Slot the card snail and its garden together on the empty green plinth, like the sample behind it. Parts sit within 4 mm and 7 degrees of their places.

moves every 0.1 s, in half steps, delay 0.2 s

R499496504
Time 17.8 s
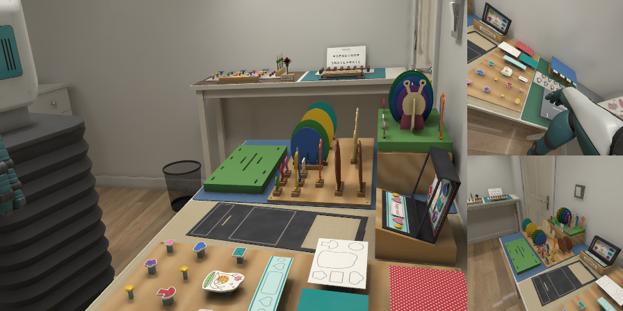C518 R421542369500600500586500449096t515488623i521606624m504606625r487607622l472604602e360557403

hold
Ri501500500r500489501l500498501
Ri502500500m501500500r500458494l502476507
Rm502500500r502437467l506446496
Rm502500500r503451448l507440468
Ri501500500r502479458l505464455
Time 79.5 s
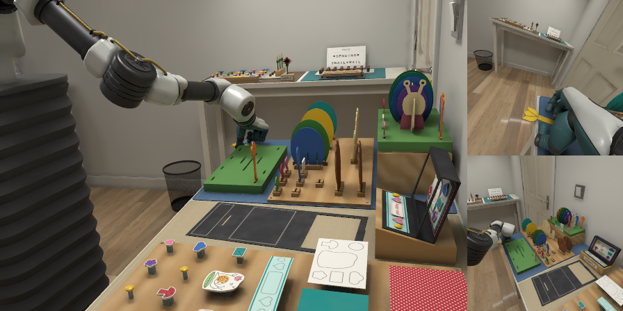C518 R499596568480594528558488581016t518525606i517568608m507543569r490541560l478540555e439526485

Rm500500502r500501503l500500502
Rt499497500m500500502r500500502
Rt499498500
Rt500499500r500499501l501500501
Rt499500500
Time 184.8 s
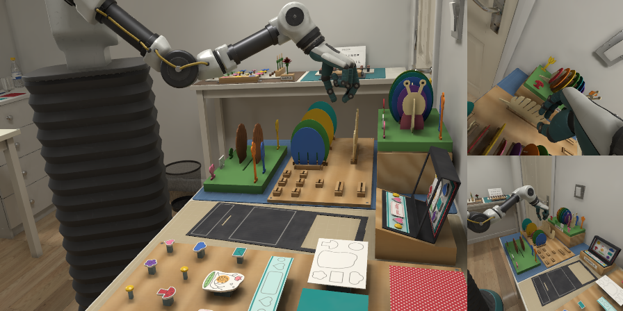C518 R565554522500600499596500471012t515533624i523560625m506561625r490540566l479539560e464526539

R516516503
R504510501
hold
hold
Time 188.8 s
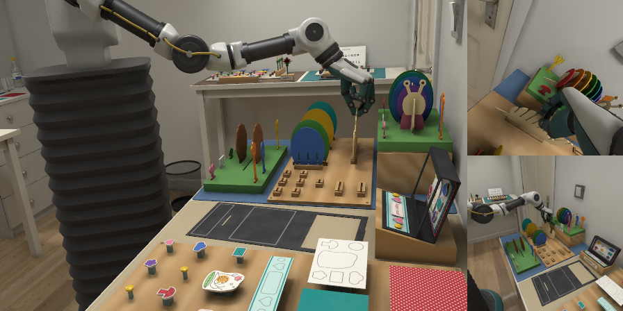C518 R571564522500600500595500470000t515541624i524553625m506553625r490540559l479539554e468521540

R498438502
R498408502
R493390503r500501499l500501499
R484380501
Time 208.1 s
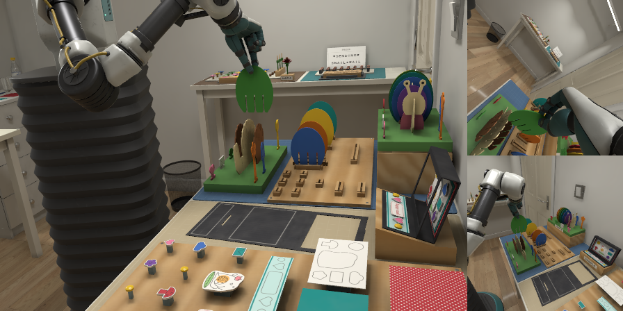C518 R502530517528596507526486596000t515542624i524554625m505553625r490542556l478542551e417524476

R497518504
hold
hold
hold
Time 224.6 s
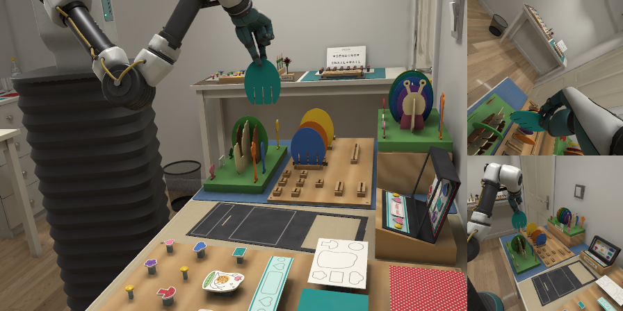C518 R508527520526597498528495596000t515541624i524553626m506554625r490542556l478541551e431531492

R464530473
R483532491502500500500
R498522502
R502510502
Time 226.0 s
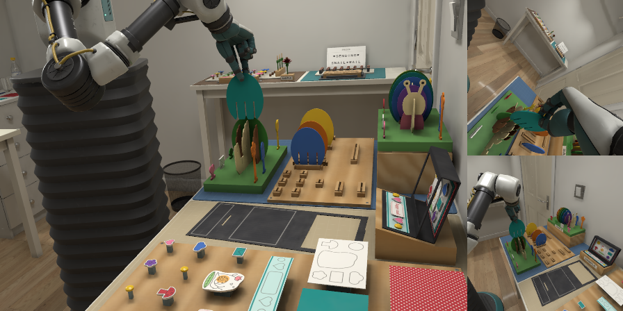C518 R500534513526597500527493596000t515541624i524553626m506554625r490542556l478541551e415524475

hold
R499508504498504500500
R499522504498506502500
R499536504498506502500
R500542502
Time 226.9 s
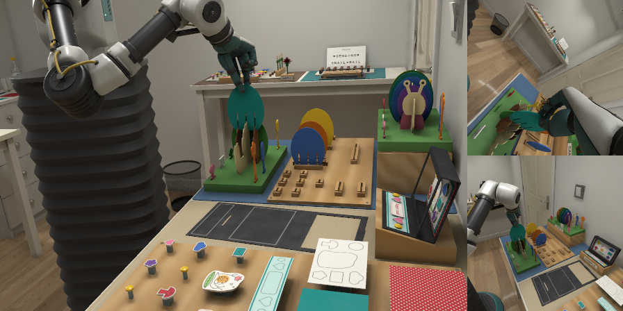C518 R500543514525597498531494595000t515542624i524553626m506554625r490542556l478541551e412530480

hold
hold
hold
hold
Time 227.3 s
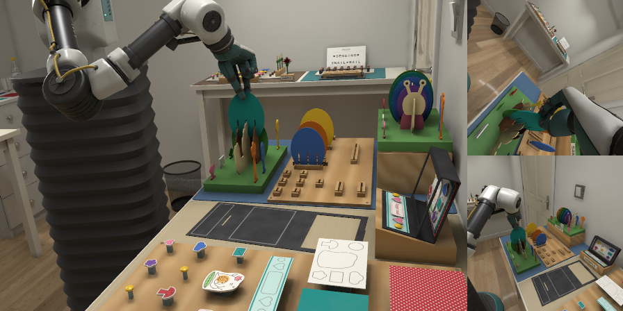C518 R500546513525597498531494595000t515542624i524553626m506554625r490542556l478541551e411531480

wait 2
R500500502498502502500
R500504502
R499508504
R497512504
R500512502
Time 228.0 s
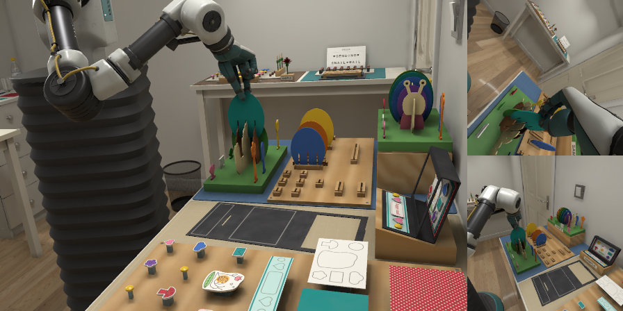C518 R500547513524597497532495595000t515542624i524553626m506554625r490542556l478541551e411532481

R500512500t503518493i498489496r500501500
R500512500
R500514502
R500514502
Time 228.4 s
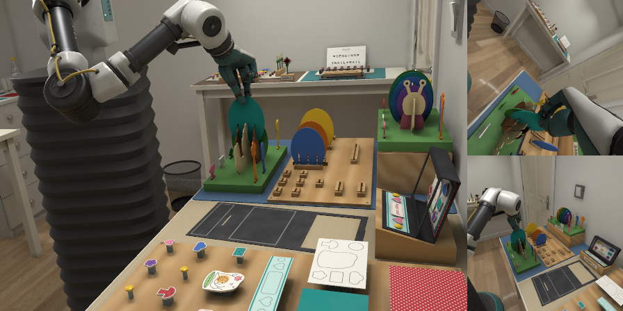C518 R499549513524597497532495595000t515541624i524553626m506554625r490543556l478541551e411532482

R500514502
R500512502
R500512502
R500512502
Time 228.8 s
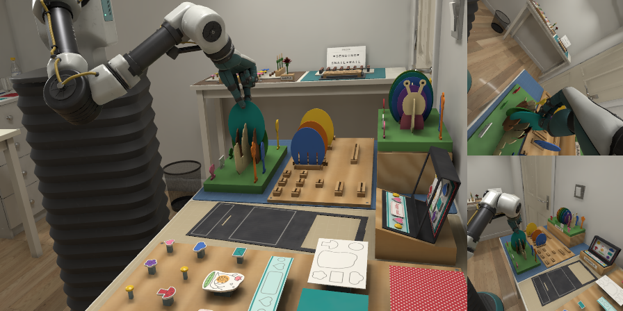C518 R499551513524597497532495595000t515541624i525553626m506554625r490543556l478541551e410534483

R500514502
R500514502
R500514502
R500514502
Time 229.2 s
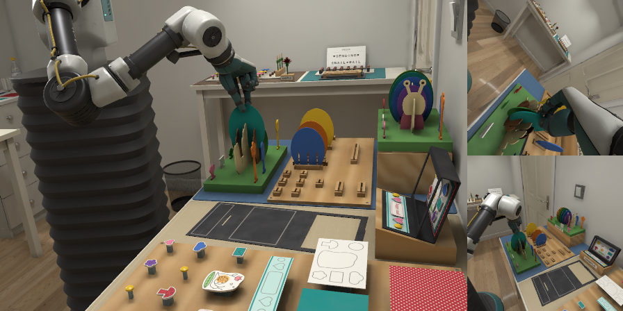C518 R499554513524597497532495595000t515541624i525553626m506554625r490543556l478541551e409535484

R500514502
R500512502
R500510502t504519492
hold
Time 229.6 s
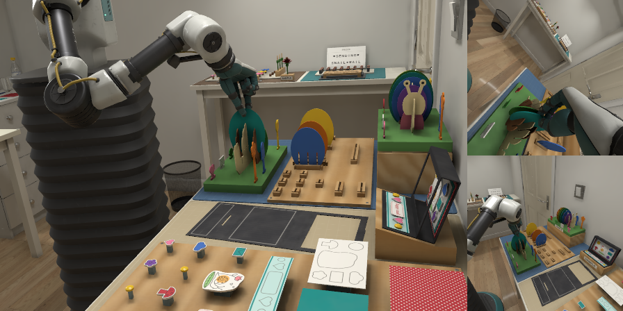C518 R499556513524597497532495595000t515541624i525553626m506554625r490543556l478541551e409536485

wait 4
Rt502510497i498495498m500496498
Rt500501500i500499500m500499500
Rt500498500i500502500m500502500
R500500500t500496500i500504500m500504500
Rt500493500i501509500m500508500r500499502l500499501
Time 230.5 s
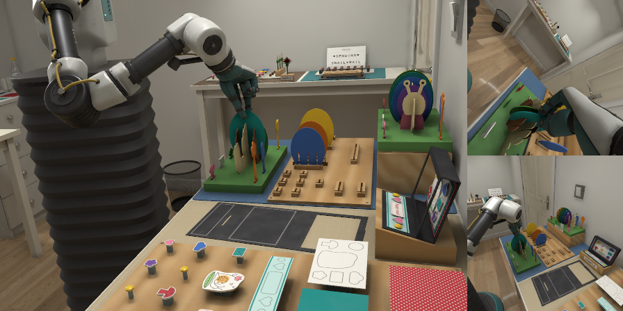C518 R499557513524597497532495595000t515540625i525554626m506555625r490543556l478541551e408536486

Rt500494499i499507499r500500504l500499504
Ri499503499m500502500r500498505l500499503
Rt500499500i499501500r500499503l501499505
R499486504r500500502l501499504
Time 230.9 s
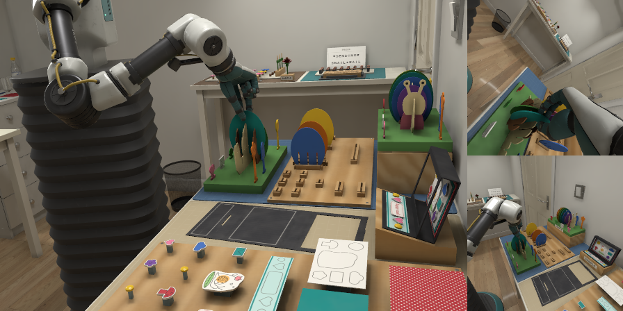C518 R499558513524597497532495595013t515533624i524561625m506562625r490542559l478540554e408536486

R501466504r500500502l501499504
R504458499508498501500i500499500r500500502l500500502
R508470489520494503500r500500502
R510488479528490505500r500500502l500500501
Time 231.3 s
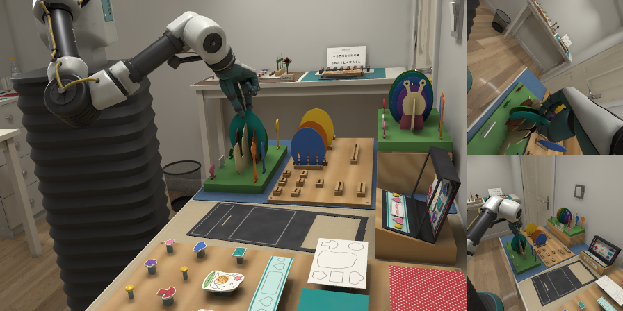C518 R500554513524597497531495595013t515533625i524561625m506561625r490541563l479539558e410534483

R510498475530490503500
R507500481524492502500r500499501
R504500491514496500500r500499501
hold
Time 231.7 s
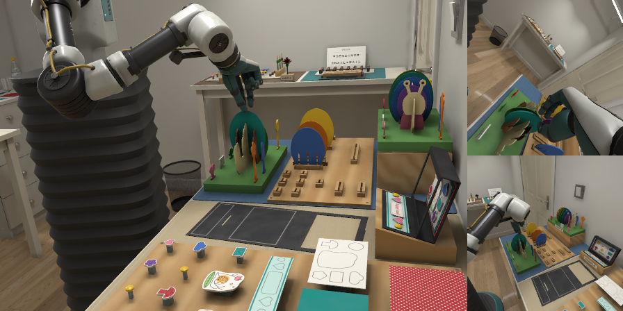C518 R501552510521597515526479594013t515533625i524560625m506561625r490541565l478539560e410526476

hold
R499496504
hold
hold
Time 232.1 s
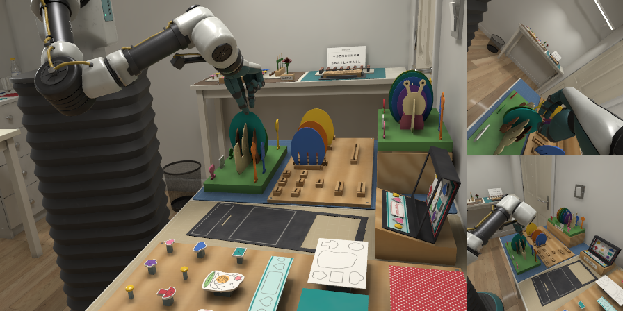C518 R502552509521596519525476594013t515533625i524560625m506561625r490540566l478539560e410526475

R500498502
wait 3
R500498502
R502500502
R502504502
R499508504
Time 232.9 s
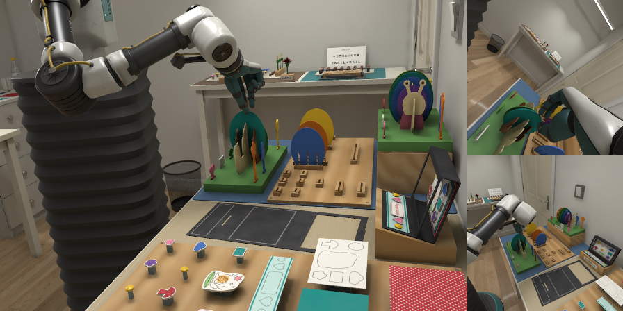C518 R502552509521596519525476594013t515533625i524560625m506561625r490540566l478539560e411526475

R498510502
R498510502
R498510502
R500510502
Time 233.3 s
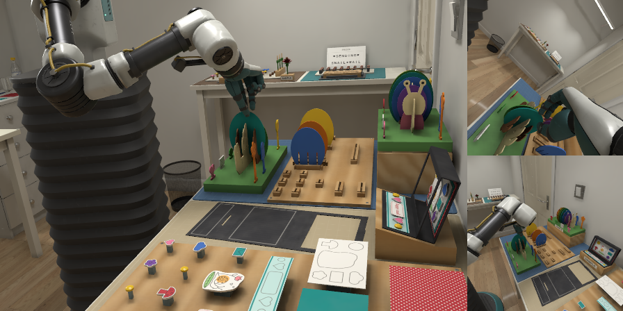C518 R502554509521596519525476594013t515533625i524560625m506561625r490540566l478539560e411527476

R500510502
R500512502i500501500
R500512502
R500512502
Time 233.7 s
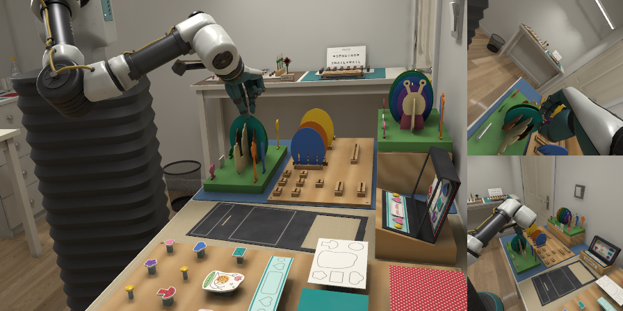C518 R502556509521596519525476594013t515533625i524561625m506561625r490540566l478539560e410528477

R500510502
R498508502
Ri500500501
R500502502
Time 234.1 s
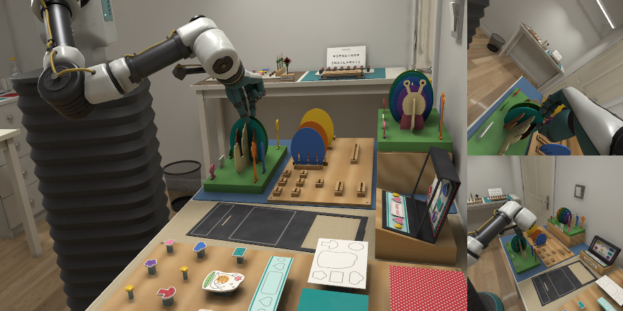C518 R502558509521596519525476594013t515533625i524561625m506561625r490540566l478539560e410529478

Ri500499500
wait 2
R500494502
R499488504
R501480504
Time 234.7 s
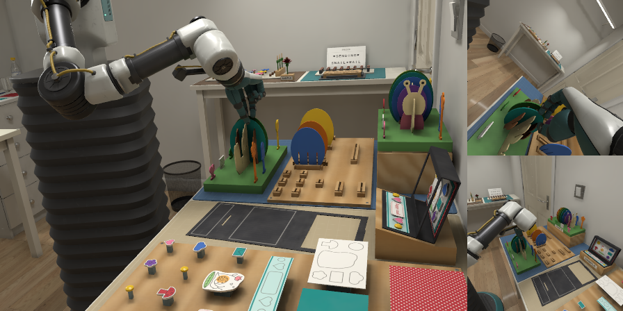C518 R502558509521596519525475594013t515533625i524560625m506561625r490540566l478539560e410529478

R503474505
R518470515496500499500
R537472531494502499500
R568486553488502498500
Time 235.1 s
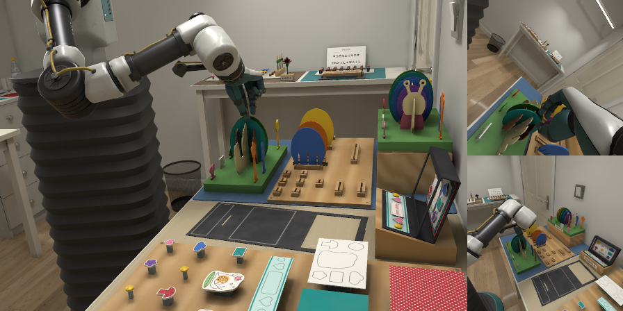C518 R502555510521596519525476594013t515533625i524560625m506561625r490540566l478539560e412529478

R589498569484504499500
R602506579480504498500
R603506581480504498500
R601506581480504498500
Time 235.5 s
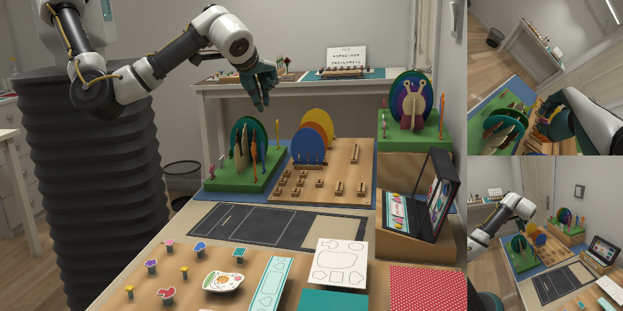C518 R516553519522597511527483595013t515533625i524560625m506561625r490540566l478539560e431537501

R600506579480504498500
R592506575480504497500
R584506568482502497500
R558514549486502498500
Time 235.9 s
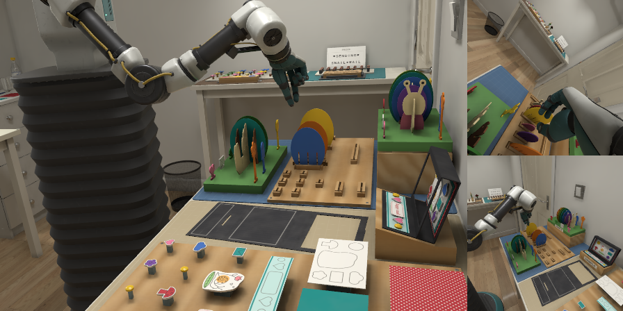C518 R536555533522598499529495596013t515533625i524560625m506561625r490540566l478539560e449532526

R538520529490502498500
R516518513
R505506505
R500500502
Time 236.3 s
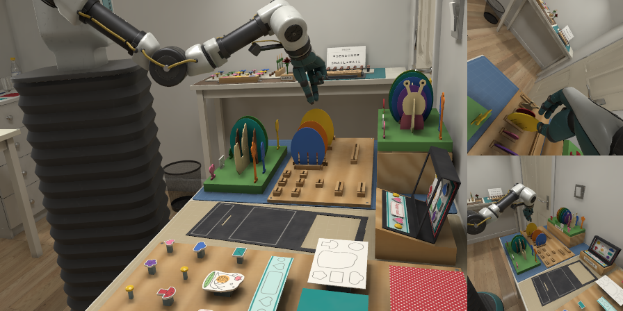C518 R547559541523597491530502595013t515533625i524560625m506561625r490540566l478539560e456526534

hold
hold
hold
hold
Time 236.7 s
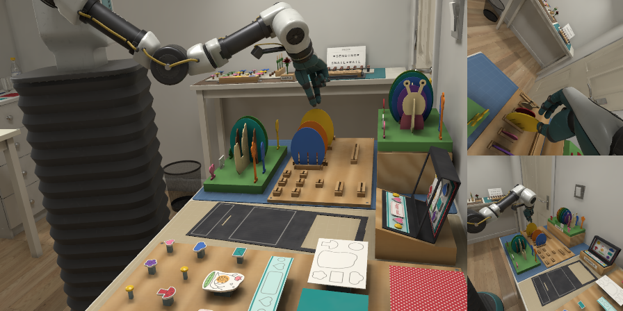C518 R547560541523597490530502595013t515533625i524560625m506561625r490540566l478539560e456526535

hold
hold
R496496501
R494496501
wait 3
R498512500500496500500
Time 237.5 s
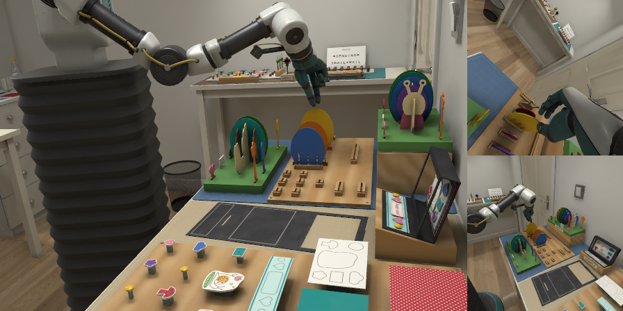C518 R547559541523597490530502595013t515533625i524560625m506561625r490540566l478539560e455526535

R498526498500494498500
R498532498
R498526500
R498516500500500500500
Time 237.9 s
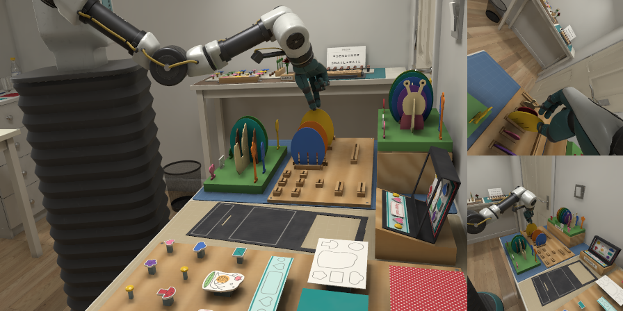C518 R547564541524597491528502596013t515533625i524560625m506561625r490540566l478539560e455527534

R498504502
hold
hold
hold
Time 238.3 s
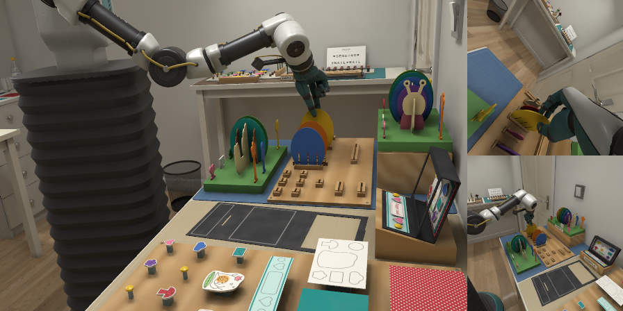C518 R547566541524597491528502596013t515533625i524560625m506561625r490540566l478539560e455527534

Rt500506500i500495500m500496500
hold
Rt500506500i500495500m500495500
Rt500506500i500494500m500495500
Rm500495500
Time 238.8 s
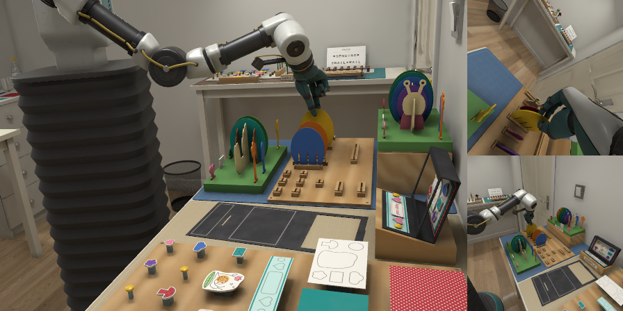C518 R547566541524597491528502596003t515538625i524555626m506557625r490540566l478539560e455527534

Rt500501499i500499499m500495500
Rt501509497i499496498m500498499l501500499
Rt502517494i498493497m500496497r500500497l501500497
Rt502522491i497490496m500494495
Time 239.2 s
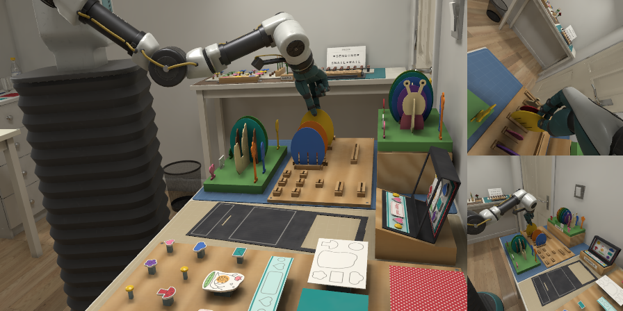C518 R547566541524597491528502596000t515539625i524553626m506553626r490540566l479539559e455527534

Rt502520492m499492495r500500497l501500497
R498482502i497489496r500500497l501501497
R498454502
R488422498r500500497l500500498
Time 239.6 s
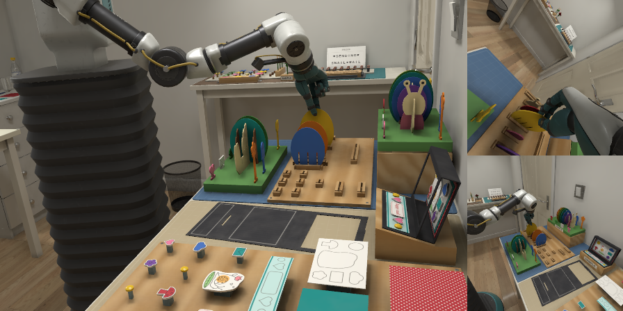C518 R547566541524597491528502596000t515542624i524554626m506554625r490540562l479539556e455527534

R473400491r500501497l500500498
R449400481502500500500
R424412468504500499500
R403432461506500499500r500501498l500501499
